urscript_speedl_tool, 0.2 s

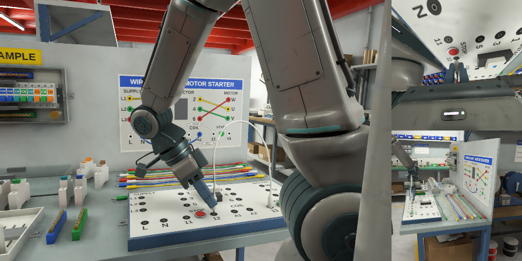R 36 231 507, 57 82 6, -12 0 99, 10. Base. Camera 292, 0 14 99, 100 -2 0

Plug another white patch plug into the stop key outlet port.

speedl(in_tool([0.014, -0.005, 0.020, 0.00, 0.00, 0.00]), a=5)
rq_move(255)
set_base([0.000, 0.000, 0.00])
